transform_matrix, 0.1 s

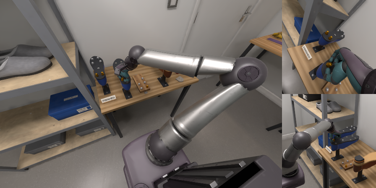R 472 38 171, 0 -1 -100, 89 46 -1, 13, tips 17 27 107, 17 67 108, 7 44 74, -10 40 65, -21 39 59. Base. Camera 9 122 627, 56 -25 -79, -40 -91 0
matrix: -0.458 0.889 -0.002 0.472 0.889 0.458 -0.011 0.038 -0.009 -0.006 -1.000 0.171; gripper: 0.013; thumb: 0.017 0.027 0.107; index: 0.017 0.067 0.108; middle: 0.007 0.044 0.074; ring: -0.010 0.040 0.065; little: -0.021 0.039 0.059
base: 0.000 0.000 0.000

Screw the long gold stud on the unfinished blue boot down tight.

matrix: -0.809 0.587 0.003 0.474 0.587 0.809 -0.001 0.038 -0.003 0.001 -1.000 0.169; gripper: 0.007; thumb: 0.017 0.032 0.107; index: 0.018 0.062 0.108; ring: -0.010 0.040 0.066; little: -0.022 0.039 0.059
